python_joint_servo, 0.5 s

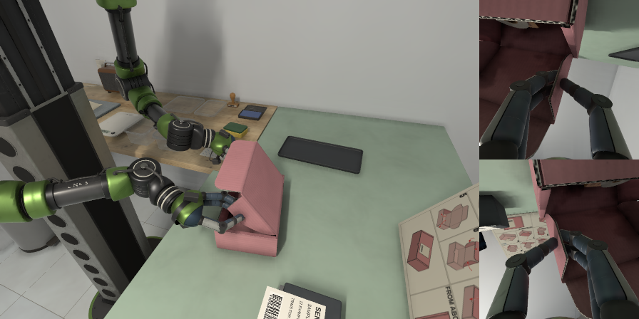R joints -36 -27 112 -73 -60 -12, 464 -106 127, 91 29 -31, -27 96 9, 0, tips 0 -9 144, 12 6 147, -12 6 144. L joints -38 -26 111 -73 -64 -11, 462 102 127, 91 -27 -31, 25 96 -9, 0, tips 0 9 143, 12 -7 147, -12 -8 144. Torso joints 701. Base. Camera 580 -496 588, -21 78 -59, 97 23 -4
right.servo_j([-0.628, -0.469, 1.947, -1.277, -1.050, -0.202])
right.gripper.move(0.000)
right.move_thumb(0.000, -0.009, 0.144)
right.move_index(0.012, 0.006, 0.147)
right.move_middle(-0.012, 0.006, 0.144)
left.servo_j([-0.668, -0.457, 1.940, -1.276, -1.114, -0.185])
left.gripper.move(0.000)
left.move_thumb(0.000, 0.009, 0.143)
left.move_index(0.012, -0.007, 0.147)
left.move_middle(-0.012, -0.008, 0.144)
torso.move(0.701)
base.move(0.000, 0.000, 0.000)

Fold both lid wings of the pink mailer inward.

right.servo_j([-0.699, -0.451, 1.708, -1.612, -1.084, 0.244])
right.move_thumb(0.000, -0.001, 0.140)
right.move_index(0.012, -0.008, 0.139)
right.move_middle(-0.012, 0.005, 0.144)
left.servo_j([-0.736, -0.440, 1.701, -1.586, -1.138, 0.249])
left.move_thumb(0.000, 0.003, 0.141)
left.move_index(0.012, 0.005, 0.140)
left.move_middle(-0.012, -0.006, 0.143)
